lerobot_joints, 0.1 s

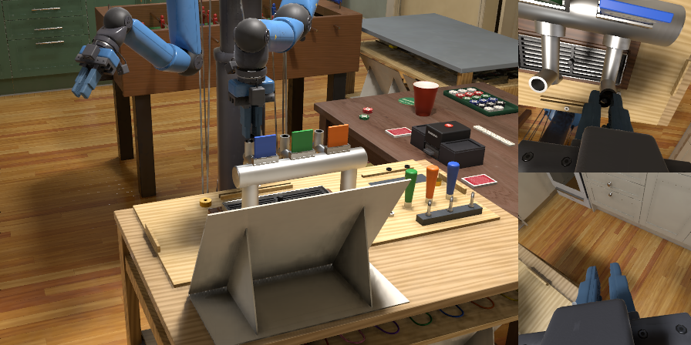R joints 43 -12 139 6 -78 -7, 392 -479 302, 62 -45 -64, -58 -81 0, 16. L joints -28 52 50 0 -103 41, 634 -84 263, 1 0 -100, 21 -98 0, 14. Torso joints 800. Base. Camera 2126 -322 838, -90 15 -41, 17 99 1
{"right_j1.pos": 43.5, "right_j2.pos": -11.7, "right_j3.pos": 139.2, "right_j4.pos": 6.3, "right_j5.pos": -77.7, "right_j6.pos": -6.5, "right_grip.pos": 17, "left_j1.pos": -28.5, "left_j2.pos": 52.4, "left_j3.pos": 50.5, "left_j4.pos": -0.1, "left_j5.pos": -102.6, "left_j6.pos": 40.6, "left_grip.pos": 15, "t1.pos": 800.0, "forward.pos": 0.0, "left.pos": 0.0, "turn_left.pos": 0.0}

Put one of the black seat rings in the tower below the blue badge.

{"right_j1.pos": 43.5, "right_j2.pos": -11.7, "right_j3.pos": 139.2, "right_j4.pos": 6.3, "right_j5.pos": -77.7, "right_j6.pos": -6.5, "right_grip.pos": 17, "left_j1.pos": -28.7, "left_j2.pos": 53.4, "left_j3.pos": 48.5, "left_j4.pos": 0.0, "left_j5.pos": -101.4, "left_j6.pos": 40.9, "left_grip.pos": 0, "t1.pos": 800.0, "forward.pos": -0.1, "left.pos": 0.2, "turn_left.pos": 0.0}
